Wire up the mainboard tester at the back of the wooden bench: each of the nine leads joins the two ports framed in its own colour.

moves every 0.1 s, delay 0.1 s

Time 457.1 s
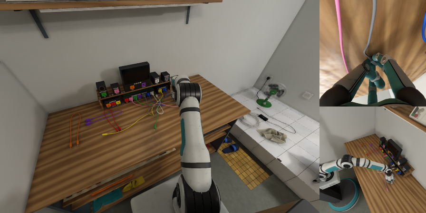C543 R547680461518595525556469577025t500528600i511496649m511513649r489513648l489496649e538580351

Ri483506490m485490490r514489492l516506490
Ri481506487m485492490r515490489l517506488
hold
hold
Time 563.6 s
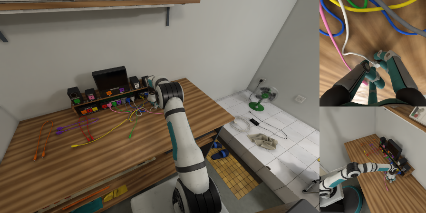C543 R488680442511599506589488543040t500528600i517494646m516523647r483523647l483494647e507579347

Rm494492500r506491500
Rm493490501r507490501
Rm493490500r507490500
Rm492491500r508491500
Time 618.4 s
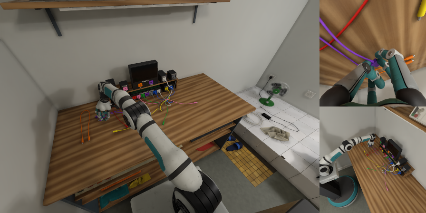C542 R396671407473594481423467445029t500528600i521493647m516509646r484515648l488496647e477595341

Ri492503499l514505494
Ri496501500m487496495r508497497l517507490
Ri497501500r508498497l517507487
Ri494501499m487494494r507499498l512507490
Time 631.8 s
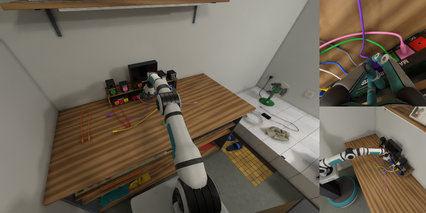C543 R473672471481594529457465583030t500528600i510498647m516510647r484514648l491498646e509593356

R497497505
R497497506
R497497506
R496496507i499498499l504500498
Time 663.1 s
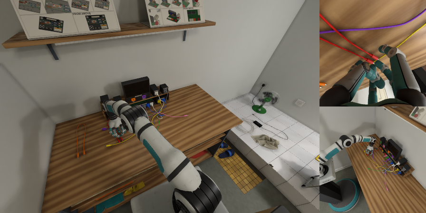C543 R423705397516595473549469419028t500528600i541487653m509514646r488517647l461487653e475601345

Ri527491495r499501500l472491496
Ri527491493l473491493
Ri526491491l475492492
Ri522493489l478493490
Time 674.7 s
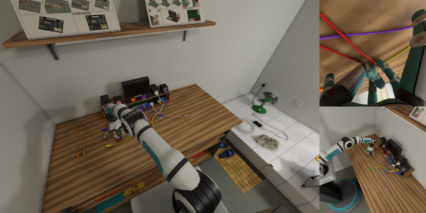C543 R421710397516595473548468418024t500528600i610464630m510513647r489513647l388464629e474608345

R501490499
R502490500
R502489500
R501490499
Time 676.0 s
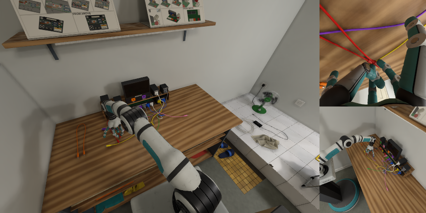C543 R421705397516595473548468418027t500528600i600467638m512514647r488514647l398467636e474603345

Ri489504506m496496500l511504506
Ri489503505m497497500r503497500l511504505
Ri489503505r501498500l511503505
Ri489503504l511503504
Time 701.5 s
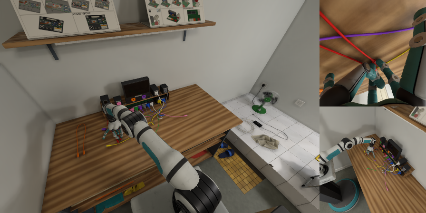C543 R420712397517595472549468419025t500528600i612464629m510513650r489513650l389464629e473611345

R501498499r505498498
R501498499m494498498r505497498
hold
Rr505497498
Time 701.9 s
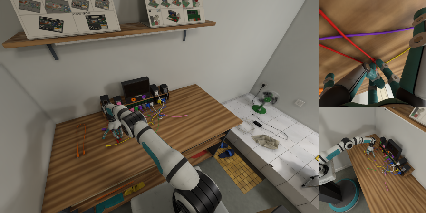C543 R420711397517595472549468419023t500528600i612464629m509513650r490512650l389464629e473610345

R502499499r505497498
hold
hold
Ri499500501l501500501
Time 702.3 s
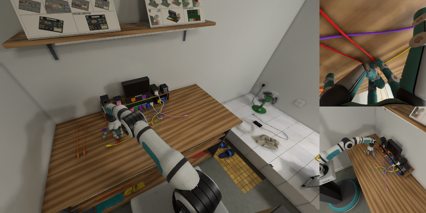C543 R420711397517595472549468419022t500528600i612464629m509512650r490510650l389464629e473610345

Ri494502504r505497498l505502504
hold
Ri496501503r505497498
hold
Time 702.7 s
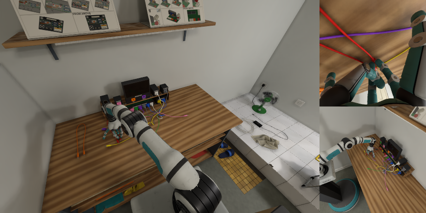C543 R420711397517595472549468419022t500528600i609465631m508512650r490509650l391464631e473610345

hold
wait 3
Ri505498496m503504500r497504500l495498496
hold
Rr498505501
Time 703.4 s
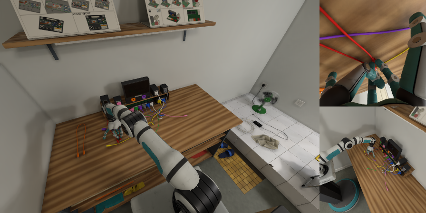C543 R420711397517595472549468419021t500528600i608465633m508512649r490509650l393465633e473610345

Rm503504500r498505500
Rm503504500r499505500
Rm503504500r498505500
Rm503504500r498505500
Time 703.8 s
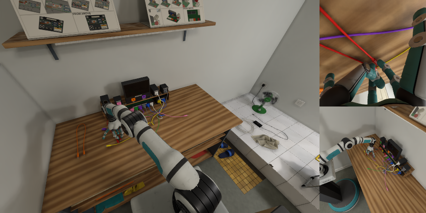C543 R420711397517595472549468419028t500528600i612464629m511516649r488514650l389464629e473610345

Rm503504500r498505500
Rr498504500
Rm501501499r498504500
Rr499502499
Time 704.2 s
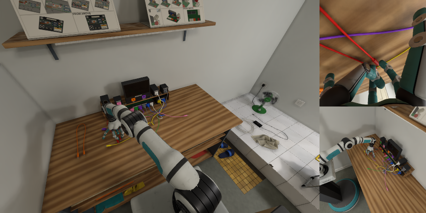C543 R420711397517595472549468419036t500528600i612463629m515521649r485520649l389464629e473610345

Rm500499498
Rm499498498r501499498
Rr501498498
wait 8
R502501500500505500500
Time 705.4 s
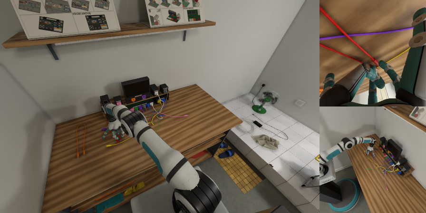C543 R420711397517595472549468419035t500528600i612463629m514520647r486520647l389464629e473610345

R502503501501508500500
R502503501501506501500
R501502500
hold
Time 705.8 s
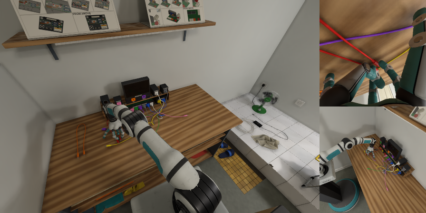C543 R420712397514595472542469415035t500528600i612463629m514520647r486520647l389464629e474610346

R501501499
hold
hold
hold
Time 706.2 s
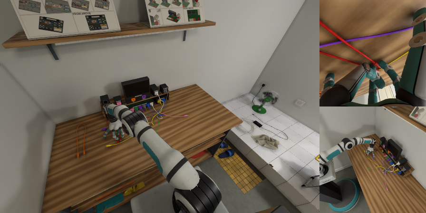C543 R420713397514595472542469415035t500528600i612463629m514520647r486520647l389464629e474611346

hold
R501498499
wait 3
Rm497496500r503496500
hold
Rm497496500
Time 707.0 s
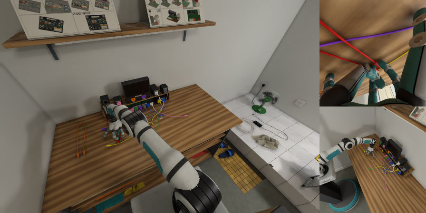C543 R420713397514595472542469415033t500528600i612463629m513518647r487518647l389464629e474610346

Rm497496500r503496500
Rm497496500r503496500
Rm497496500r504496500
Rm497496500r504497500
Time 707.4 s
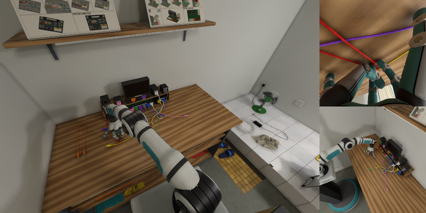C543 R420713397514595472542469415028t500528600i612463629m511515648r488515648l389464629e474610346

Rm496497500r505497500
Rm494496498r506496498
R502500500500500500500m491494496r508495496
hold
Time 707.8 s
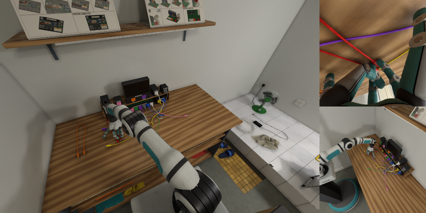C543 R420712397514595472542469415026t500528600i612463629m511513649r489513649l389464629e474610346

hold
Rm497500498r503499498
Rm497503499r505500498
Rm496505499r507501498
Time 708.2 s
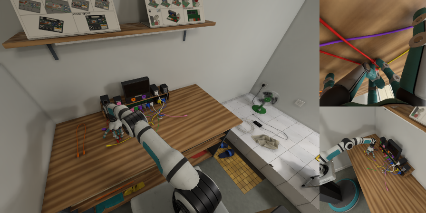C543 R420713398514595472542468415024t500528600i612463629m511512648r489512648l389464629e474611346

R501500499m493504498r509500497
Rm491501497r510499496
R502499499m488497496r511497495
R502498499
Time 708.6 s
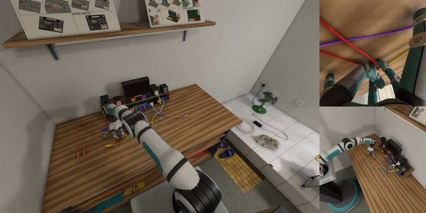C543 R420713397514595472542468415025t500528600i612463629m512514647r490513647l389464629e474611346

hold
R501498499
hold
hold
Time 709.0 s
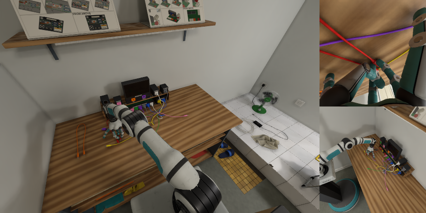C543 R420712397514595472542469415024t500528600i612463629m511513648r490512647l389464629e474610346

hold
Ri499500501m496498499r502499500l501500501
Rm494496498r503498500
Rm492495496r505497499
Rm490494495r507496498
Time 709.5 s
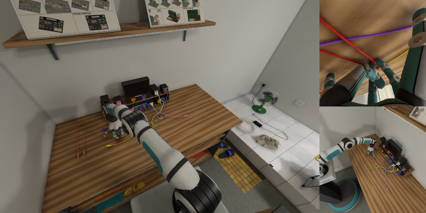C543 R420712397514595472542469415024t500528600i611463630m511512648r489512648l389464630e474610346

Rm489495495r510497496
Rm489496495r511498496
hold
R501499500
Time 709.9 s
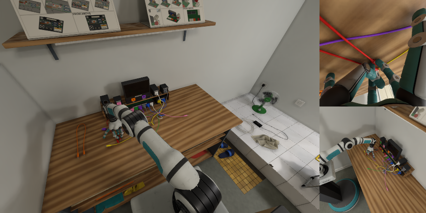C543 R420712397514595472542468415022t500528600i611464630m510511647r489510648l389464630e474610346

hold
hold
hold
R501497499
R501496499
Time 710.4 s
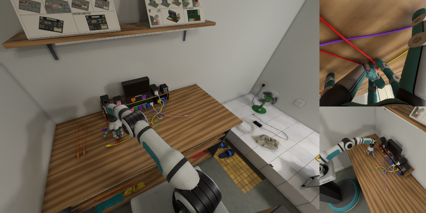C543 R420712397514595472542468415022t500528600i611464630m509511647r489510648l389464630e474610346

R501496499
R502495499
R502492499
R502490500
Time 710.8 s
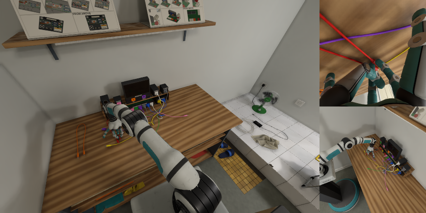C543 R420711397514595472542469415022t500528600i611464630m509511647r489510648l389464630e474609346

R501489500
R501488499
R501489499
R501492499
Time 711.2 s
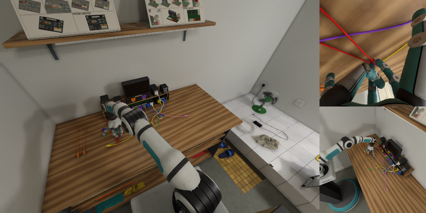C543 R420707397514595472542469415022t500528600i611464630m509511647r489510648l389464630e474606345

hold
hold
hold
Ri492503506m498501499l510504507
Ri490504508m497502499
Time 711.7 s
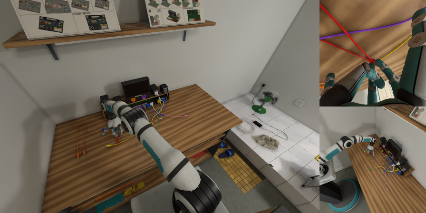C543 R420705397514595472542469415022t500528600i611464630m509511647r489510648l389464630e474605345

Ri490504507m498505500r509499497l510504507
Ri490504507m499504500r506499498l510503507
Ri490503506m500505500l510503506
Ri489503506m494495498l511503506
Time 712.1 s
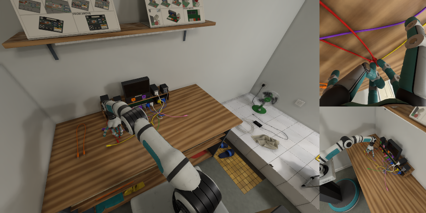C543 R420705397514595472542469415024t500528600i600468638m513515648r493510647l401468638e474605345

Ri489503505l511504505
Ri489504505m497495499l511504505
Ri489504504l511504504
Ri489504504l511504504
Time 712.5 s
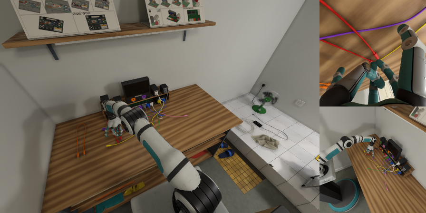C543 R420705397514595472542469415019t500528600i587471645m509513648r496509645l414472645e474605345

Ri489504503m499499499l511503503
Ri489504503l511503503
R502499499i477507504l522507504
R504499498505503502500i479507504l521507504
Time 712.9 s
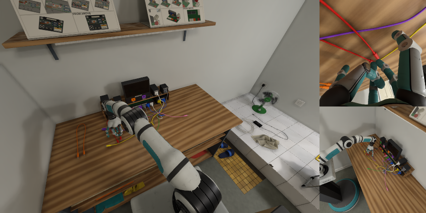C543 R420705397514595472542469415019t500528600i574476649m510512647r496509645l426476649e474605345

R505499497509505504500i480506503l520507503
R506498495511506505500i481506501l519506501
R507499495511506504500i481506500l519506500
R506499495511506504500i481506499l519506499
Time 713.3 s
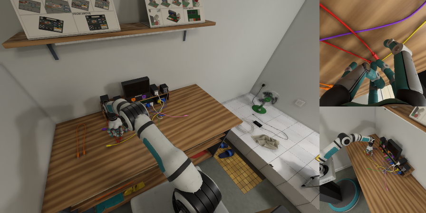C543 R421706396508598481538480410020t500528600i551484653m510512647r496509645l450484653e476593343

R505499496510506504500i482506499l518506499
R504499497507504503500i483506498l518506498
Ri483506497l518506496
Ri482506495l519506495
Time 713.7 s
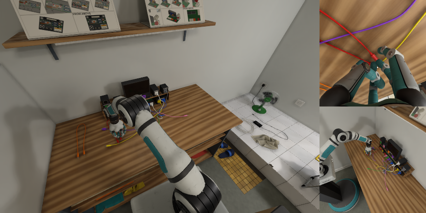C543 R423706395502600495531494405020t500528600i529491652m510512647r496509645l471491652e478582339

Ri482506494l518506494
Ri496501496m505507499r492507501l503501497
Ri501499498r491508500
Ri505498500r491509501
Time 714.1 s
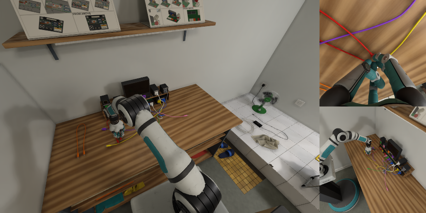C543 R423706395502600495531495405021t500528600i511497647m510513647r496510645l490497647e478582339

Rr494507501
hold
Rm500501500l499500500
hold
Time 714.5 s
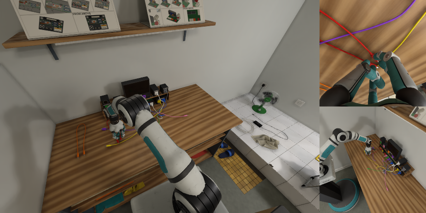C543 R423706395502600495531495405034t500528600i515495647m515519646r486519646l485495647e478582339

hold
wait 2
R501503502
R500508503500499500500t500500499
R500510503
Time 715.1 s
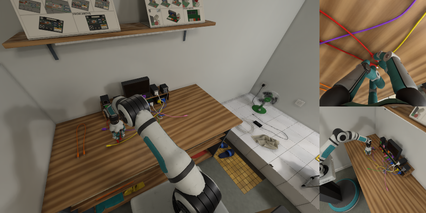C543 R423706396502600495531495405035t500528600i515495647m514520646r486520647l485495647e478583339

R501508502
R501506500
R501505499t500500501
R501503500
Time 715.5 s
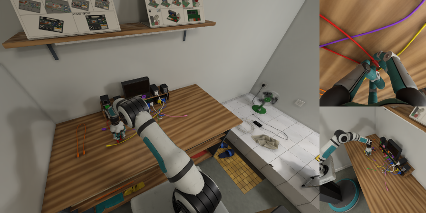C543 R423710397502600495532494405035t500528599i515495647m514520646r486520647l485495647e477586340

hold
hold
R501499499
hold
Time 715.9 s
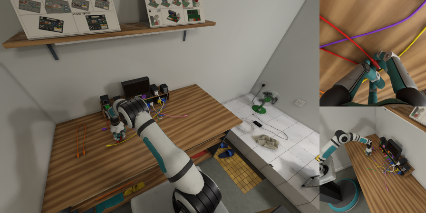C543 R423712397502600495532494405035t500528600i515495647m514520646r486520647l485495647e477587341

Rt500500499
Ri495502500m497496501r503496501l505501500
Rm497496500r503496500
Rm497496500r503496500
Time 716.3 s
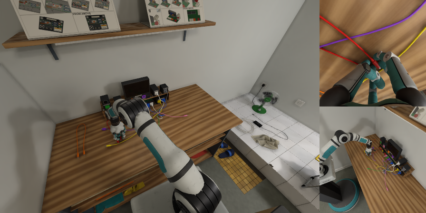C543 R422712397502600495532495405033t500528599i514496647m514518647r487519647l486495647e477587341

Ri495501499m497496499r503495499l505502499
Rt500500501i494502498m497496500l506502498
Rm496497500r503496500
Ri494502498m496497500r504496500l506503498
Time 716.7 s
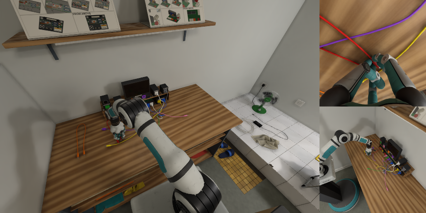C543 R422712397502600495532495405028t500528599i509497647m512515648r488515647l491497647e477587341

Ri494502498m494496499r505496499l506503498
Ri494502497m493495497r506495497l506503497
Ri492503496m492495496r507496497l509504495
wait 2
Ri496502497m498499497r502500497l504502497
R501502499i495502495m498500496r502501497l505502495
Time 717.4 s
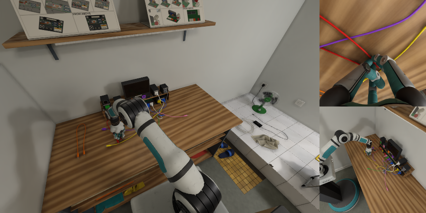C543 R422711397502600495532495405025t500528600i508497647m510513648r489513648l492497647e477587341

Ri494503494m498501496r501503497l506502494
R502502499i492503493m496500496r503501496l507503493
R502502499i491503493m495499498r505499497l509502494
Ri491501495m494498500r506496498
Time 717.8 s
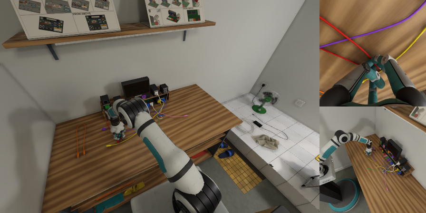C543 R422712397502600495532495405027t500528600i506499644m510514644r489516645l494499644e477587341

hold
hold
Ri500499502m499499501r502497501l501499502
Ri500498503m499499501r503496501l502499502
